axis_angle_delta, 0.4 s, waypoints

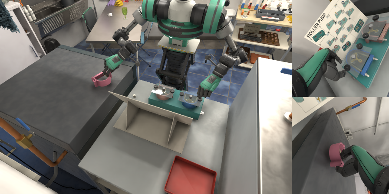R 493 -296 183, 4 -55 -84, 96 -22 19, 16, tips 14 31 124, 23 62 125, 6 62 125, -11 43 56, -22 42 51. L 420 281 157, 1 0 -100, -87 49 0, 15, tips 15 -25 124, 15 -68 125, 6 -44 75, -10 -40 66, -21 -39 59. Base. Camera 1126 275 834, -61 -30 -73, -42 91 -2

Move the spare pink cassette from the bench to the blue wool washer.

right position: 0.0 0.0 -0.3; rotation: 0.31 0.51 0.80 0.1; gripper: 0.1; thumb: 0.2 1.5 -0.5; index: -0.1 -0.8 -0.3; middle: 0.0 -0.6 -0.2; ring: 0.0 0.0 0.0; little: 0.0 0.0 0.0
left position: 0.0 -0.1 0.0; thumb: 0.0 0.0 0.0; index: 0.0 0.0 0.0; middle: 0.0 0.0 0.0; ring: 0.0 0.0 0.0; little: 0.0 0.0 0.0
base: 0.0 0.0 0.0
